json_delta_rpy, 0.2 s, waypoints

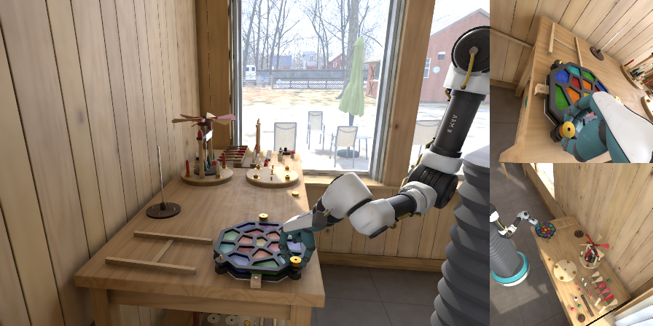R 369 -378 49, 0 0 -100, 27 -96 0, 19, tips 13 29 124, 24 64 125, 6 62 125, -10 43 56, -22 42 51. Base. Camera 864 56 489, -59 -76 -29, -79 61 0

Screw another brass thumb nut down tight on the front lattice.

{"arm": {"position": {"x": 1.5, "y": 0.1, "z": 0.1}, "rotation": {"roll": 0.1, "pitch": -0.1, "yaw": -18.5}, "grip": 0.04, "thumb": {"thumb_x": 9.7, "thumb_y": 17.1, "thumb_z": -4.8}, "index": {"index_x": -2.0, "index_y": -7.3, "index_z": -2.3}, "middle": {"middle_x": -0.2, "middle_y": -7.0, "middle_z": -3.0}, "ring": {"ring_x": 0.2, "ring_y": -0.5, "ring_z": 0.1}, "little": {"little_x": 0.6, "little_y": -0.8, "little_z": 0.3}}, "base": {"forward": 0.1, "left": 0.0, "turn_left": 0.0}}
